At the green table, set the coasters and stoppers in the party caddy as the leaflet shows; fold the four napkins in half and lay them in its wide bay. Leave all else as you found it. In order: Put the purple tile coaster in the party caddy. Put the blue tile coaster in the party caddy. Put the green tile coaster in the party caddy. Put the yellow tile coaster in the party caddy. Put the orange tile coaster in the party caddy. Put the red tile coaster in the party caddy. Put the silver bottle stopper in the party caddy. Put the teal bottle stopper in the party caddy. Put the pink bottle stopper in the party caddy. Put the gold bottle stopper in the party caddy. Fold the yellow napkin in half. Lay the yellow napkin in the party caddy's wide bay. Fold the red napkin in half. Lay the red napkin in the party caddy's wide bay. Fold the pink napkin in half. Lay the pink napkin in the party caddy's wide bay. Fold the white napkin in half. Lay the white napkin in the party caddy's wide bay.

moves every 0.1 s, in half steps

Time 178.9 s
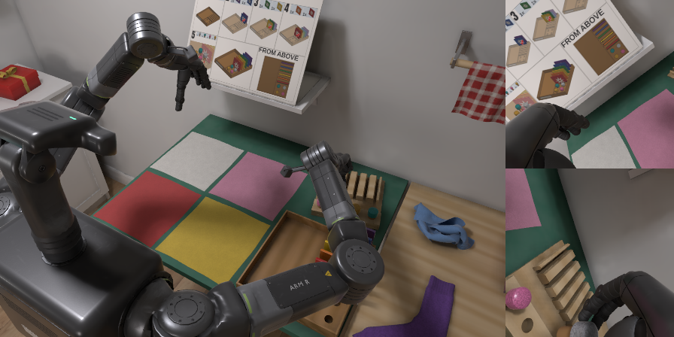C543 R557704453544590494515500599023t515526624i523565625m506563625r490543556l478542551e541666354 L458636468500600500448500414096t515512623i521394624m504394625r487393622l472396602e386639458

R492458465500484500500t499511498m500494498
R490474456500476500500
R490484442500470500500
R489490435500464500500
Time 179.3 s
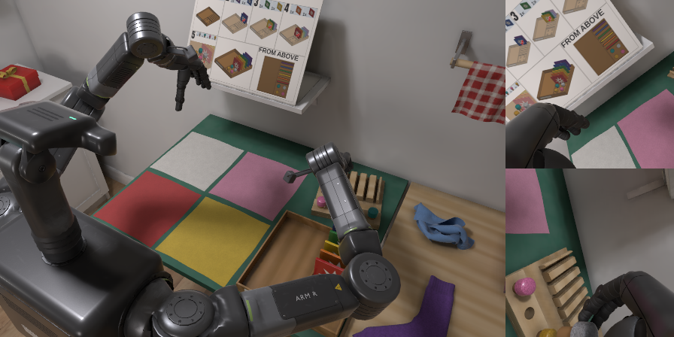C543 R555698445544590501499500600023t514526625i523565625m506564626r490543556l478542551e546664343 L458636468500600500448500414096t515512623i521394624m504394625r487393622l472396602e386639458

R488494430500462500500
R488496432499462502500
R488496432499462502500
R488496432499462502500
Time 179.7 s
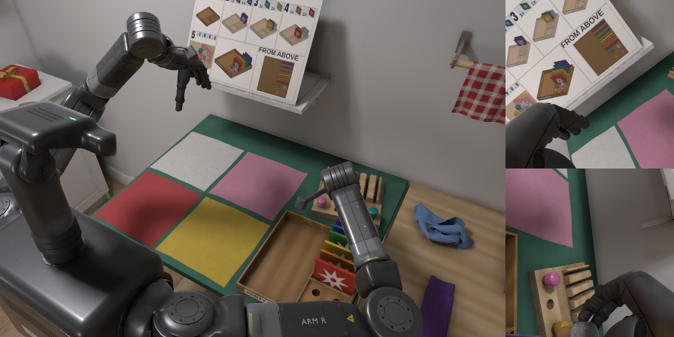C543 R553697433543590511475500597023t514526625i523565625m506564626r490543556l478542551e549663326 L458636468500600500448500414096t515512623i521394624m504394625r487393622l472396602e386639458

R488496430500462500500
R489496433500462500500
R489494433500460500500
R489496433497462501500
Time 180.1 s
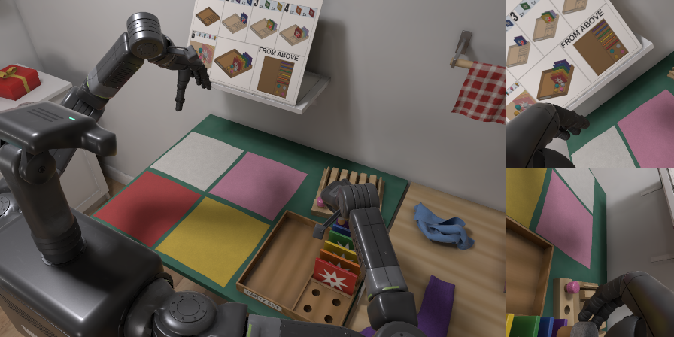C543 R551697417538589524446500584023t514526625i523565625m506564626r490543556l478542551e549661310 L458636468500600500448500414096t515512623i521394624m504394625r487393622l472396602e386639458

R489496435497464501500
R490496438499464502500
R489496435500462500500
R490496431500460500500
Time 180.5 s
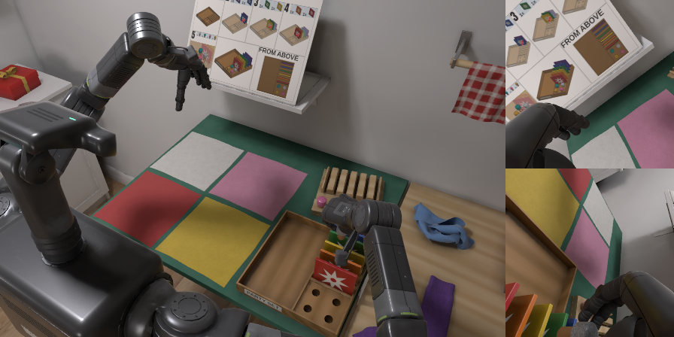C543 R549696404530590533426500568023t514526625i523565625m506564626r490543556l478542551e546659298 L458636468500600500448500414096t515512623i521394624m504394625r487393622l472396602e386639458

R490496431500460500500
R491494434500462500500
R489496433498460499500t501511497
R489496435498460499500
